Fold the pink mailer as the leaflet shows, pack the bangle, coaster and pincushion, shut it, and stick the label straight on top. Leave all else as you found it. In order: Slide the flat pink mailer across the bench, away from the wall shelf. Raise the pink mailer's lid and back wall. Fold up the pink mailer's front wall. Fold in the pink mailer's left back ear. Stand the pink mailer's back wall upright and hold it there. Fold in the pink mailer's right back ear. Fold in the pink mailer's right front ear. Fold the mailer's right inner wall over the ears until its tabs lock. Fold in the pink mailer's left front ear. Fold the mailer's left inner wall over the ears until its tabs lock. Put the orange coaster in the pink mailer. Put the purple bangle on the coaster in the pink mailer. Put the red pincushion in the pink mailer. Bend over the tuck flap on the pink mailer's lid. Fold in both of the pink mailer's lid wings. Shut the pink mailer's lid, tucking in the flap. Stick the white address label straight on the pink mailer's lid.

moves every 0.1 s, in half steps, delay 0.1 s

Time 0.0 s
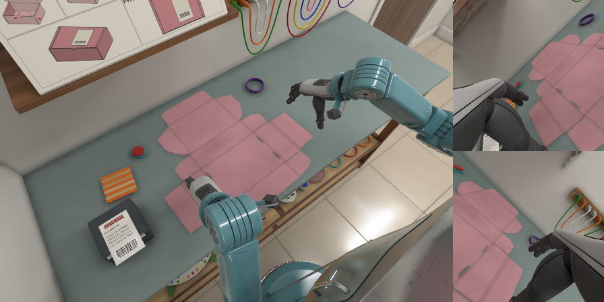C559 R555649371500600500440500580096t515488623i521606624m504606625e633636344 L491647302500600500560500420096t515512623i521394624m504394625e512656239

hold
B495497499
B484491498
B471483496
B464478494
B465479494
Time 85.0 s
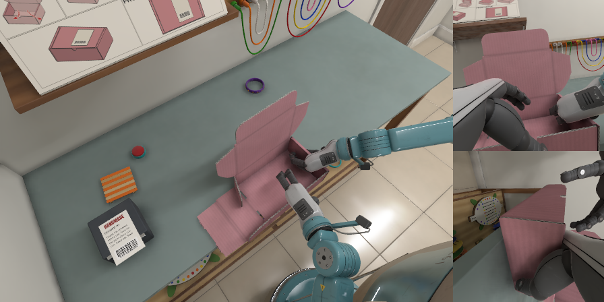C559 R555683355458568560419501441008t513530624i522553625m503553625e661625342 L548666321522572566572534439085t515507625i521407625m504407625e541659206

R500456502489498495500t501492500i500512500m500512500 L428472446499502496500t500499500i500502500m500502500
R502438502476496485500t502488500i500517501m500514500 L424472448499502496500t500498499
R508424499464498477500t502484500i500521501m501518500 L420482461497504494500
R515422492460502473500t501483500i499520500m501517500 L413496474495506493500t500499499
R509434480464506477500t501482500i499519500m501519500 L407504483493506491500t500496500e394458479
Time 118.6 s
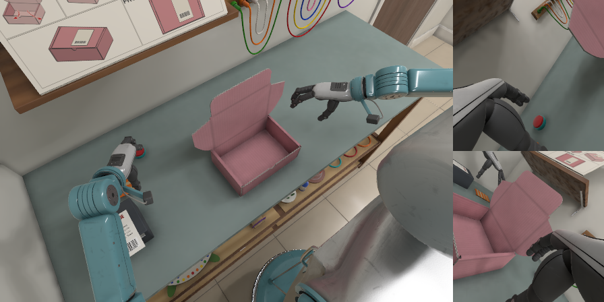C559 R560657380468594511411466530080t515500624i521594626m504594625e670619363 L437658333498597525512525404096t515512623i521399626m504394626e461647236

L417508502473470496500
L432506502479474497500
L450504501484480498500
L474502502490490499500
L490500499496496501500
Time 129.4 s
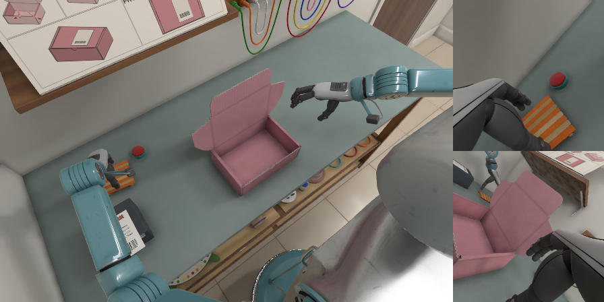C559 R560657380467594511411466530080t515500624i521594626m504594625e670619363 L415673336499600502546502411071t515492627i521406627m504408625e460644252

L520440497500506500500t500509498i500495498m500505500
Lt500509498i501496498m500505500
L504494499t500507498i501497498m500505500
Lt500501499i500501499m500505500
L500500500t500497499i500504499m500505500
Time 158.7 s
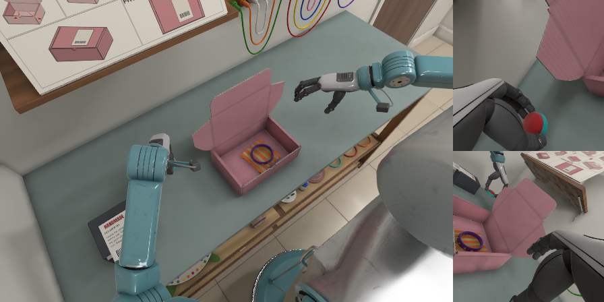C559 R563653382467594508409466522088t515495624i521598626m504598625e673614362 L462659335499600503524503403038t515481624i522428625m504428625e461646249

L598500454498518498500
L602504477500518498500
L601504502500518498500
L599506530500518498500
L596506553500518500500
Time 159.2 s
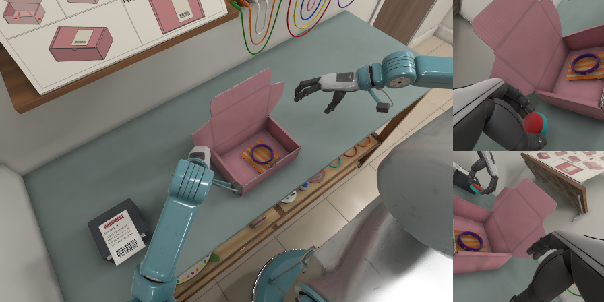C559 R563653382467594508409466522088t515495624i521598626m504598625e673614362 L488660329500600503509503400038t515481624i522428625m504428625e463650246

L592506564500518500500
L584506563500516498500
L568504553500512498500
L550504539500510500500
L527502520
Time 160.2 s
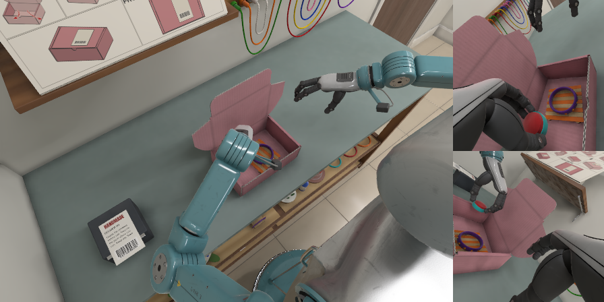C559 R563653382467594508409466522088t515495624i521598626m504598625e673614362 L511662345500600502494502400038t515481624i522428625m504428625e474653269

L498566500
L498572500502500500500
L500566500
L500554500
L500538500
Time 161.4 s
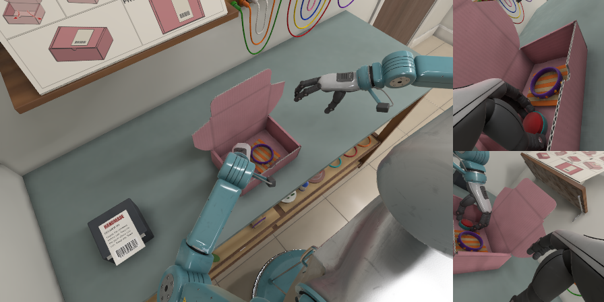C559 R563653382467594508409466522088t515495624i521598626m504598625e673614362 L511683345500600503494503400038t515481624i522428625m504428625e478661259

L500498500t500501500i500499500m500499500
Lt500501500i500498500m500498500
Lt500501500i500497500m500497500
Lt500502500i500497500m500497500
Lt500508500i500491500m500491500
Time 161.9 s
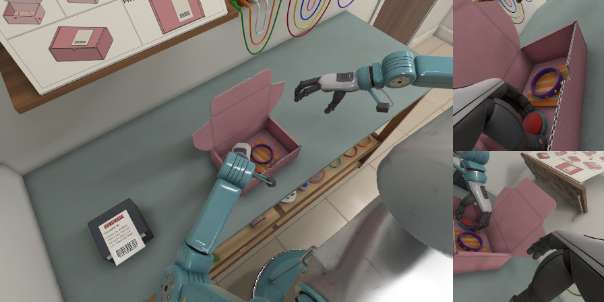C559 R563653382467594508409466522088t515495624i521598626m504598625e673614362 L511683345500600503494503400043t515483624i521426625m504426625e477661259

Lt500506500
hold
hold
hold
hold
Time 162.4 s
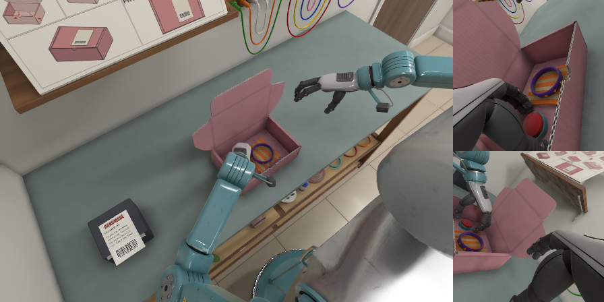C559 R563653382467594508409466522088t515495624i521598626m504598625e673614362 L511683345500600503494503400058t515490624i521417625m504417625e477661259

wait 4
L500488500
L500464500
L500436500
L500416500498500500500
L502414500
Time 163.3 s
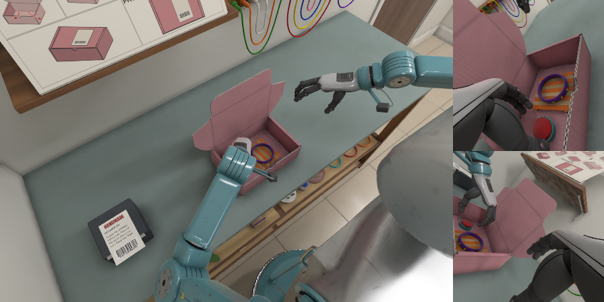C559 R563653382467594508409466522088t515495624i521598626m504598625e673614362 L511674345500600503494503400058t515490624i521417625m504417625e476659262

L502426500
L500452500
L500478500
hold
L500500500
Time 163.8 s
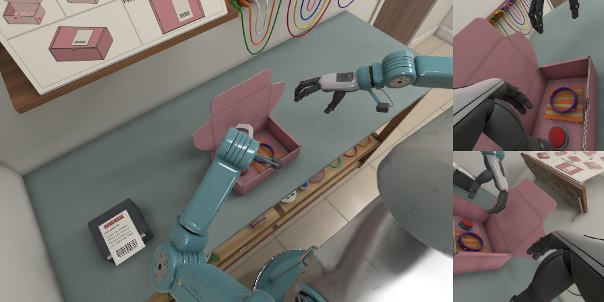C559 R563653382467594508409466522088t515495624i521598626m504598625e673614362 L511660345500600502494502400058t515490624i521417625m504417625e475653270

hold
B499500499
B493496489
B481491472
B469486455
B461484446
B461484446
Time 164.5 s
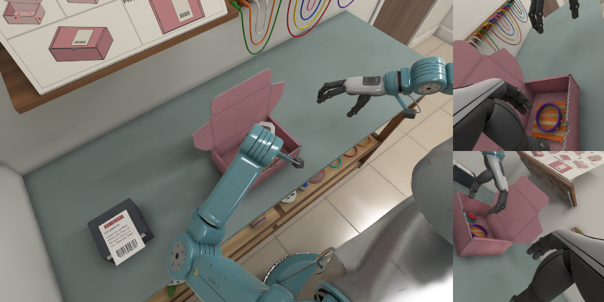C559 R585653379468594512411466531088t515495625i521598626m504598625e687615351 L529660346501600502484502401058t515490624i521417625m504417625e483653274

B468486454
B480491470
hold
hold
hold
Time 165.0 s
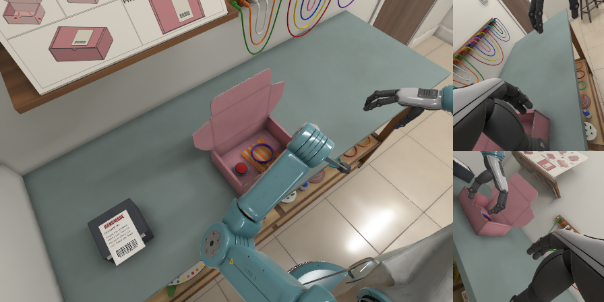C559 R610652371469594515415466541088t515495625i521598626m504598625e713614327 L551660345500600502473502404058t515490624i521417625m504417625e500653280

hold
hold
R500500500
hold
hold
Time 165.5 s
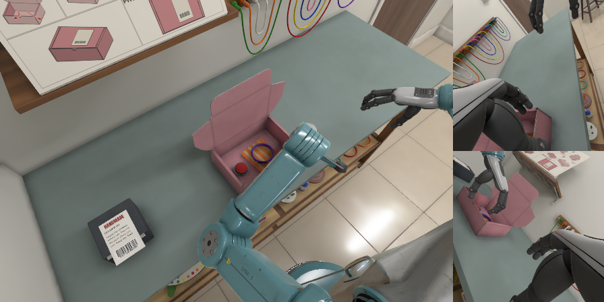C559 R609653371470594515415466541088t515495625i521598626m504598625e712614328 L550660345501600502473502404058t515490624i521417625m504417625e499653280

R474504500510490497500m500499500 L473488496507498491500t500497500i500501500m500501500
R443510498521478493500t501506500i500494500m500494500 L442474492515498480500t500494500i500505500m500505500
R417516496531468491500t501511500i500489500m500488500 L414464490522496471500t500495500
R405518498535464489500t500511500i500489500m500488500 L401460488525496466500i500502500m500501500
R398518496537462489500t500510500i500490500m500488500 L395458487527494464500t500489498i499506499m500503499
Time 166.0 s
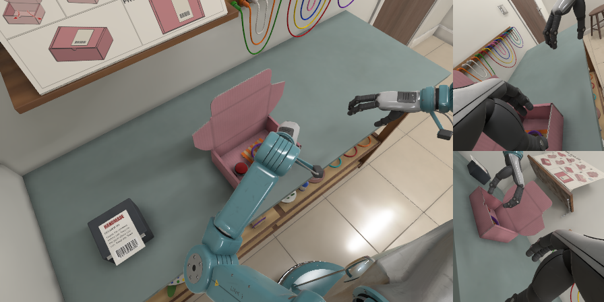C559 R597655371471592525408465520073t515503625i521590626m504590625e704626334 L538655344516598514476517404049t516485624i521421625m504421625e492654269

R394518497539460488500t500510500i500489500m500488500 L393456487529494462500t500498500i500502500m500501500
R394520497541460488500t500510500i500489500m500488500 L393456487529494462500t500492499i500506499m500505499
R396520497539460488500t500509500i500490500m500495500 L393458487529494463500t500505501i500498501m500500501e491506423
R398520496539460488500t500508500i500495500m500495500 L393458489529494463500e504512443
R398520496539460488500t500503499i500496499m500497499 L395460489527494462500e511514462
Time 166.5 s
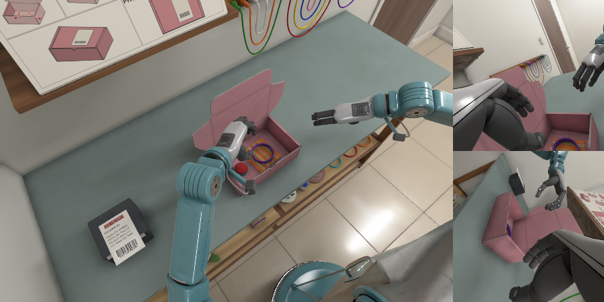C559 R570660371468583545406477476044t515516625i521575626m504576625e679640347 L512643342545581538492547412041t515480624i521425625m504423625e483655244

R401520498539460488500t501513498i500489498m500493499 L400460490527494464500e516516482
R407520499535462491500t500501500i500499500m500499500 L406464493527496466500
R425516499529470492500t500507499i500496500m500498500 L417468510525496466500
R445512498521478495500t499496501i500505501m500503501 L429474528522496469500
R470506500512488498500 L447480538519496475500
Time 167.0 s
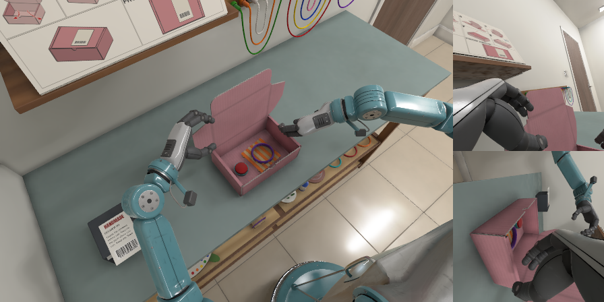C559 R546664371459571557418498443031t515524624i521569625m504571625e656640353 L488632342565551557514565426047t515484625i521423626m504422626e487658241

Ri500504500 L461486536516496482500
R500498500t500498500 L479492523508498489500
R502498500500500500500
hold
hold
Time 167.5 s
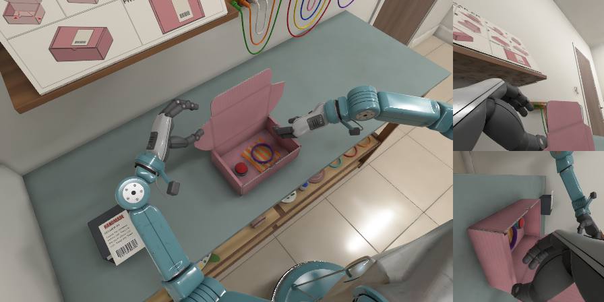C559 R544664371457569558420500440037t515521624i521573625m504573626e653639354 L481629349569538562523570432047t515484625i521423626m504422626e489659251

hold
R495520507t500505500i500496500m500494499 L512498510502498502500
R490542514 L525498521
R486554516t500505500i500496500m500494500 L537496529502500502500
R486554516t500504500i500496500m500495500 L541496531
R486548516t500504500i500496500m500496500 L541496531
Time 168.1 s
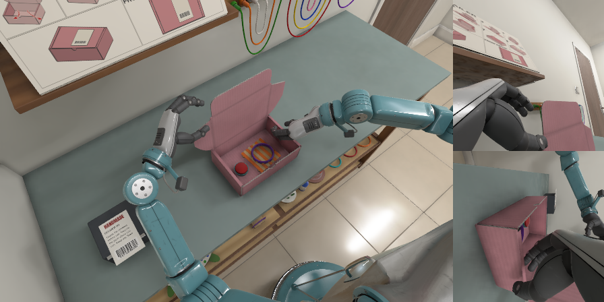C559 R542671374457569558420500441028t515525624i521569625m504568625e651642352 L485628352568538563523571433047t515484625i521423626m504422626e491660253

R488542514t500504500i500496500m500495500 L534496527
R493526507t500504500i500496500m500495500 L521496517
Rt500504500i500496500m500495500
R500500500t500504500i500496500m500495500
Rt500504500i500495500m500495500
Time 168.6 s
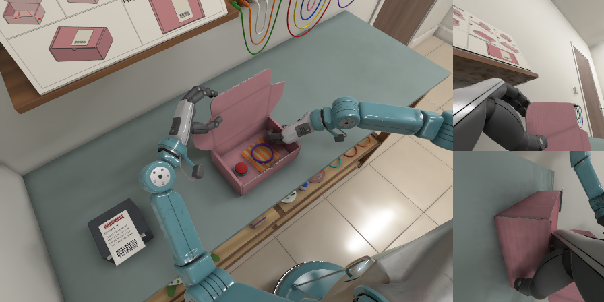C559 R540680376457569558420500440016t515531624i521563625m504561625e648644351 L492627358568538563522571433047t515484625i521423626m504422626e493661256

Rt500504500i500495500m500495500
Rt500504500i500495500m500495500
Rt500499500i500495500m499500500
R500502502i500495500m500501499
R500512502t500502499i500498500m500498499
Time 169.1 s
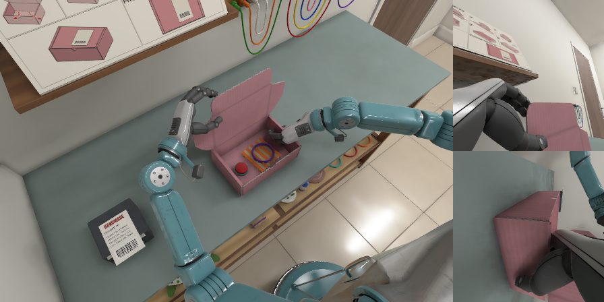C559 R540680376457569558420500440008t515534625i521557626m504556626e648644351 L492627357568538563522571433047t515484625i521423626m504422626e493661256

R500520500t501512497i499496498m500495498 L502502500505500503500
R502518500t502520494i499491496m500492498 L507504493522504515500
Rt503525491i499487494m500492497 L514506484544506528500
R500506500498496498500 L517510479556508536500
R500506500498494498500m501492496 L517512479560510538500
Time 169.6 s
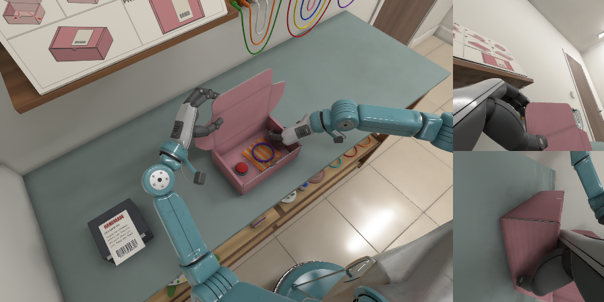C559 R540682376457569558420500441004t514536624i521555625m504555626e648645350 L494628356566534567513582445047t515484625i521422626m504422626e497663257

R500506500500494500500 L519512477560514540500
R500506500500494500500 L521514475561516542500
R500506500500494498500 L519516475557520544500t499500500
R500506500500494498500 L515518480553522547500i501502499
R500506500498492500500 L508522487546522554500
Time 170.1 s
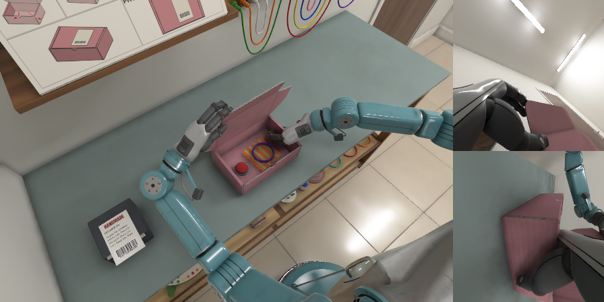C559 R540682376454569556422500437004t514536624i521554625m504554625e648643351 L499630350565519573477597495048t518484625i520420626m504422626e503665265

R500506500498492500500 L501526494539522559500t495502499i501504499
L492534501525520561500t494503500i502506500
L487538508510514557500t493504500i502507500e447444514
L480546515488502540500t494505500i502508500e453460495
L475550520470490518500t495505500i501508500e470480486
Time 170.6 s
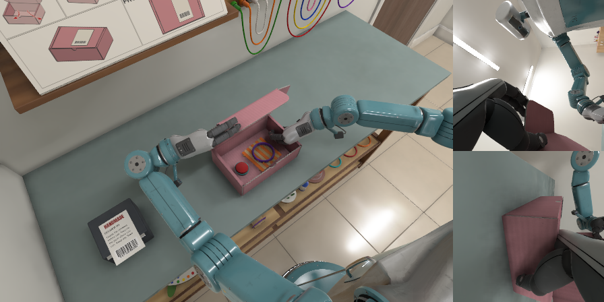C559 R540682377453570554425500434004t515536624i521555625m504554625e648642352 L499637348567530568437572529046t516481624i521419625m504422626e494653273

L475548522465482493500t496505499
L481536519469482478500t497505499
L493514507491494491500i500506499
L503490495512508512500t499504500m501502499
L509470491522510511500t500503501
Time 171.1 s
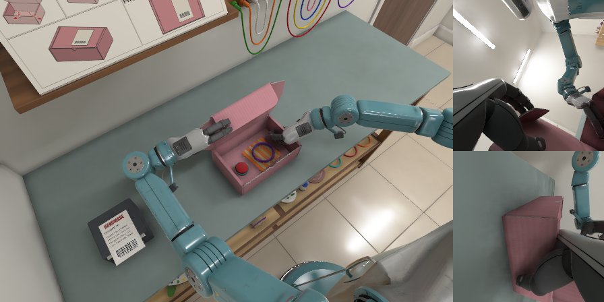C559 R540682376453570554425500434004t515536624i521554625m504554625e648643352 L495645351562543566437577509048t512485624i522424626m504420626e491652271

L511460490521508493500t501501501
L508460497510498468500t502498501i500502500
L504466501495490452500t503496500i500501500
L496476501487486453500
L487486496487488464500i500499500
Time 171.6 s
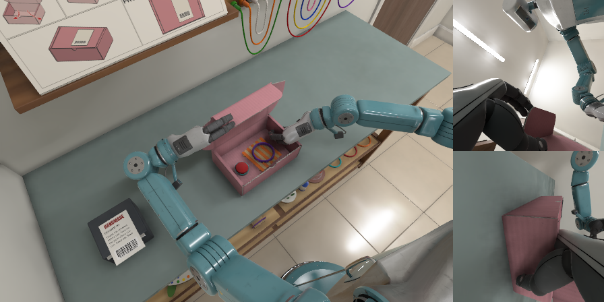C559 R540682377453570554425500434004t515536624i521554625m504554625e648642352 L498635350567526570448583519047t514486625i522426625m505423625e494655271

L471492482488490475500i500498500
L457496470492494485500i500497500
L453498466495496493500
L457500470495498495500
Rt504522491m500492496 L475500481
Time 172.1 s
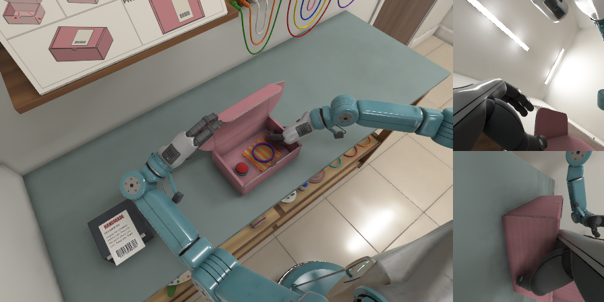C559 R540682377453570554425500434004t515536624i521555625m504554625e648642352 L490633345566518573465593508046t515484624i522423625m505423625e495659265

hold
hold
L500500502
hold
R500500500500500500500
hold
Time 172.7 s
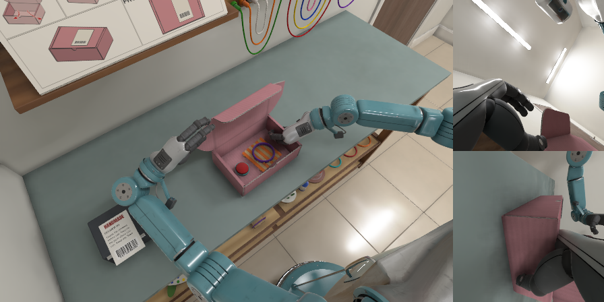C559 R540682376453570554425500434003t515536624i521555625m504554625e648642352 L487632342566519573466594506046t515484624i522423625m505423625e494658264

hold
hold
Rt502513496i499492497m501495498 L496504499492496489500t500496500i500504500m499504500
Rt500502500i500499500m500499500 L492508499482490476500t500495500
Rt500499500i500501500m500501500 L490512497475486465500i500504500m500504500
Rt500499500i500501500m500502500 L490512497472484462500t500496500i500504500m500505500
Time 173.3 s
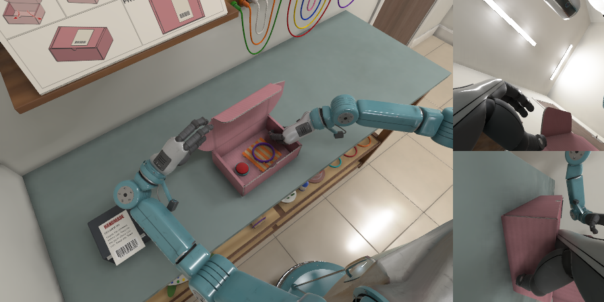C559 R540682376453570554425500434005t515535624i521555625m504555626e648642352 L486633342565518574474597500041t515482624i522426625m504425625e495661262

Rt500499499i500502499m500502499 L494510499480488473500t500499500i500501500m500501500
Rt500498500i500503500m500503500 L496504499t501492499i499504500m500502500
Rt500493500i500508500m500509500 Lt500499500i500501500m500501500
Rt500488500i500513500m500513500 Lt500495500i500503500m500502500
Rt500492500i500510500 Lt501488497i500508498m500506499
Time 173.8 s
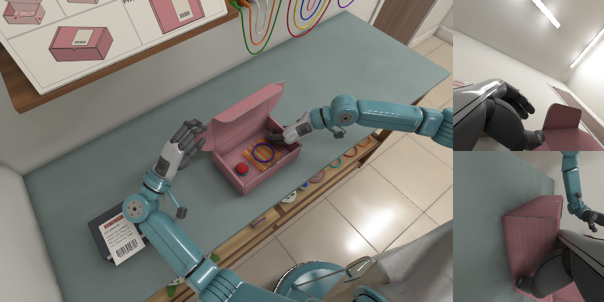C559 R540682376453570554425500434013t515532624i521560625m504559625e648642352 L484635342562516576493599485031t516475624i521430625m504429625e499666256

Lt500498500i500501500m500501500
Lt500504501i500498501
L502500502t499508502
hold
hold
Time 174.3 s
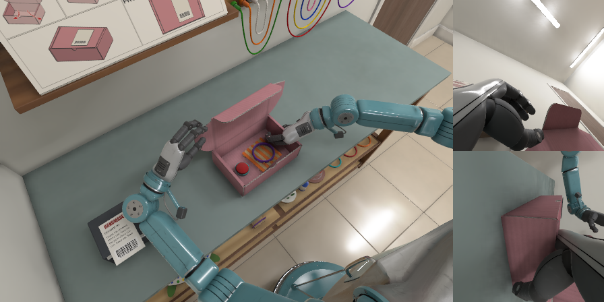C559 R540682376453570554425500434031t515523624i521569625m504570625e648642352 L484635342562516576493599485029t515475624i521431625m504431625e499666256

hold
R500508498 L496506499487492482500
R501510496502498502500 L490512499473486464500
R507486491502500500500 L488516498467482454500
R514458486502504500500 L486514498467482454500
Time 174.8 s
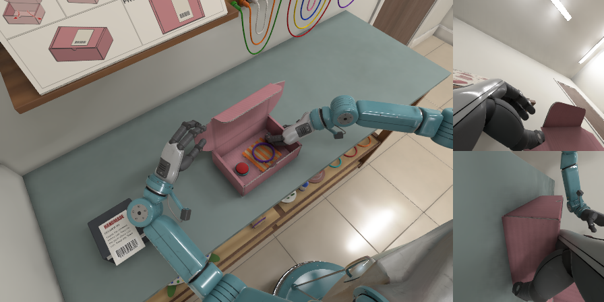C559 R540682376452570554425500434031t515523624i521569625m504570625e648643352 L484636342561516578506597476031t515476625i521430626m504431625e502668252

R518424481500508502500 L487514496467480454500e515516437
R519412479496510503500 L489512495467480454500
R516422488487512506500 L489512495467480454500
R514442498479514507500 L488512498467482454500
R511458508467518511500 L486514498467482456500
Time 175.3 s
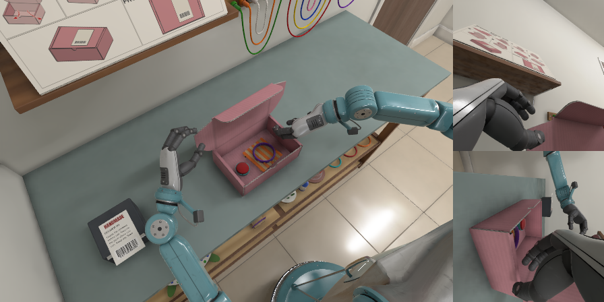C559 R544666372455571554421496439031t515523624i521569625m504570625e654639354 L480639341553517583548575454031t515476625i521430626m504431625e505671236

R510468517462522514500 L486512498469482456500
R509480517466518513500 L490510497477486465500
R506488513473514510500 L500500500486492476500
R503492510479510507500 L498500500487494480500e390354465
R503492510481510507500 L494504499487492482500
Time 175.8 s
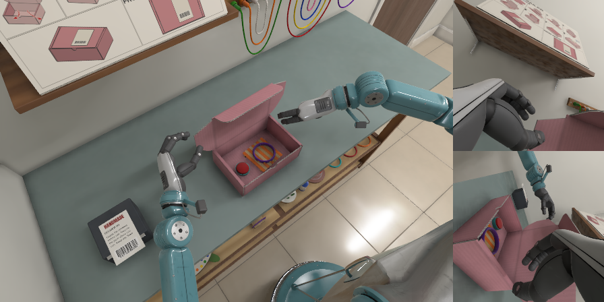C559 R547658374455580540414473457031t515523624i521569625m504570625e657639354 L478642341549520585574543448031t515476625i521430626m504431625e486654218

R503490510481510507500 L486510498485490482500
R506486515471514510500 L490508499482490476500
R509480521460520516500 L488508498475486465500
R512478525452526517500 L487510496473484466500
R514478524448526518500 L491510495476488473500
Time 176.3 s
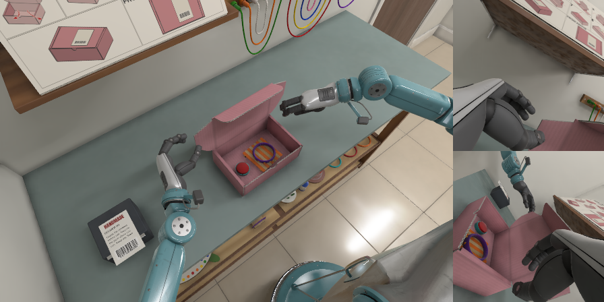C559 R548655377451584525413457476031t515523624i521569625m504570625e658640353 L475644341546522586585518450031t515476625i521430626m504431625e470625218

R512476525448526520500 L496506499485494482500
R512478525450526519500
R511478523450526517500
R513480522448526518500
R514478524448526520500
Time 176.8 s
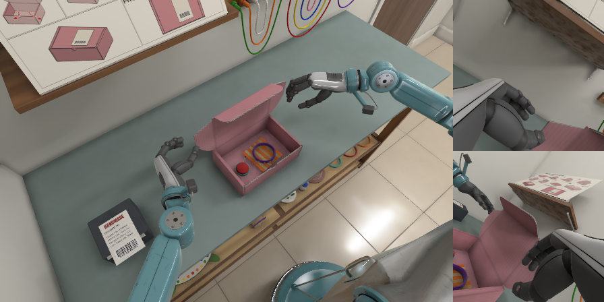C559 R551649382441580499421442520031t515523624i521569625m504570625e661643351 L474645340544526586589500454031t515476625i521430626m504431625e468619219

R512480525450526517500
R509484523450526517500
R505490523448526518500
R501496524448526520500
R497500525450528519500
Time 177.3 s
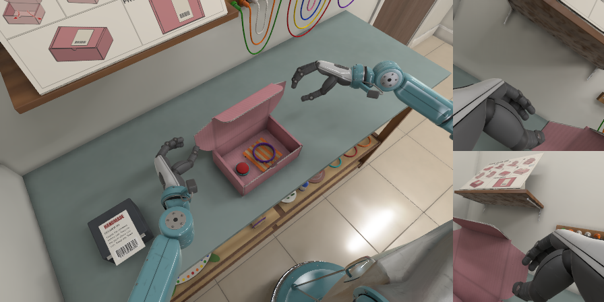C559 R553644388426564480440450563031t515523624i521569625m504570625e663646348 L474645340544526586589500454031t515476625i521430626m504431625e468619219

R494506525450528517500
R492510525448526518500
R490514528448526518500
R488516526450526517500
R489512520460522516500
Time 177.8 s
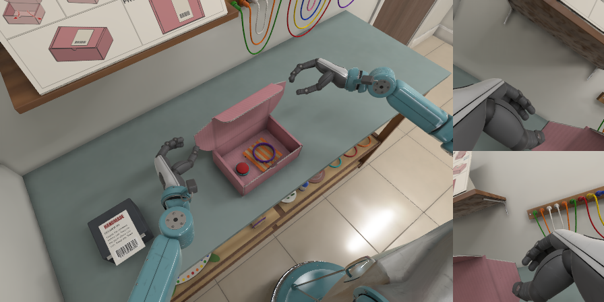C559 R551644395412540475465479591031t515523624i521569625m504570625e659652344 L474645340544526586589500454031t515476625i521430626m504431625e468619219

R492510515469516512500
R495506509481510507500
hold
hold
R500500500500500500500
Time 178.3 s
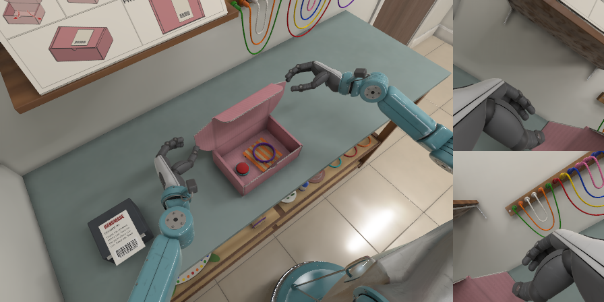C559 R549646398406526479478500598031t515523624i521569625m504570625e653657341 L474645340544526586589500454031t515476625i521430626m504431625e468619219

hold
R495500497t500504500i500497500m500496500 L505500503t500494500i500505500m500503501
R479498483500502500500t500505500i500496500m500495500 L523500517t500493500i500506500m500504501e497506521
R465496471t500505500i500496500 L539500531i500506500m500505500e491502538
R461494467500502500500t500505500i500496500m500495500 L542498536t500494500i500506500m500506500e490502546
R470496474t500504500i500496500m500495500 L535500529t500495500i500506500m500506500e494500539
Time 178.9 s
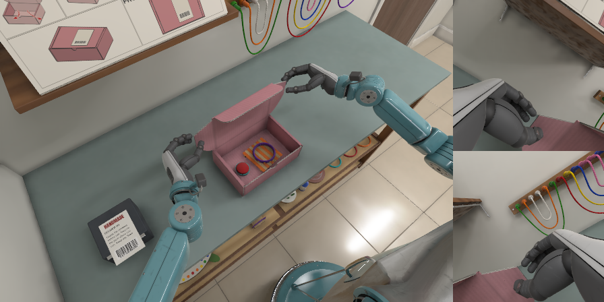C559 R544646394406526480479500598022t515528624i521566625m504566625e650658339 L479645345544526586589500454019t515470625i521436626m504435626e467619222

R484496486t500504500i500496500m500495500 L520500515t500495500i500506500m500506500e497500523
Rt500504500i500496500m500495500 Lt500495500i500507500m500506500e499498508
R500502500t500504500i500496500m500495500 L502502500t500495500i500507500m500506500
Rt500504500i500495500m500495500 Lt500495499i500507499m500506499
Rt500504500i500495500m500495500 L500500500t500494499m500506499
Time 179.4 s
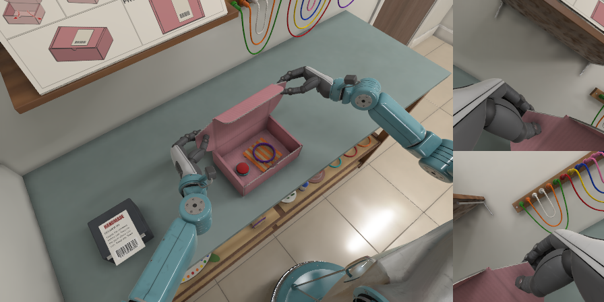C559 R541645392406526480479500598010t515534624i521560625m504558625e647660338 L483645348544526586589500454003t515463625i521445626m504444626e466619228

Rt500504500i500495500m500494500 Lt500494498i499505498m500502499
Rt500504500i500495500m500497500 Lt501486495i499509497m500503498
Rt500499500i500495500m500500499 Lt502479491i499513494m501506496
Rt500505498i500497499m501497498 Lt502479491i499513494
Rt501513495i499494497m501494497 Lt502479492i498514494m501507497
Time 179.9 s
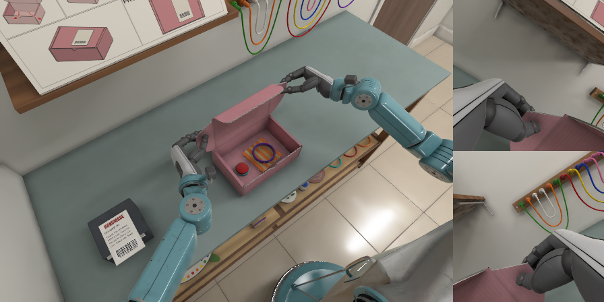C559 R541645392406526480479500598003t515536625i521553626m504555626e647660338 L483645348545526586589500454000t515461624i522448625m504446625e466619228

Rt502521492i499490495m501492497
R500500500t502521492i499490495m500492497
hold
Ri500489495m500492496
Rt503518493 L498500498
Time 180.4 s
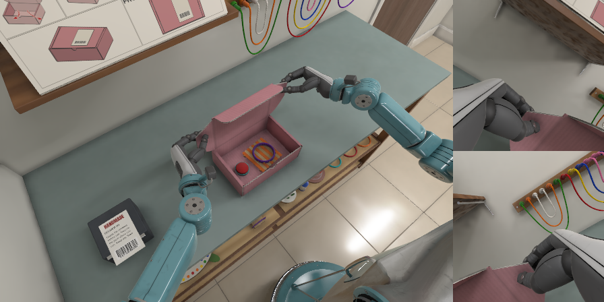C559 R541645391406526480479500598000t515540624i520552625m504554626e647660338 L483645348545526586589500454000t515460624i521448626m505446625e466619228

Rm501491496
hold
hold
R503500481498522500500 L513500492500478500500e498500512
R509502464498542500500e464560418 L528500482500458500500e497504535
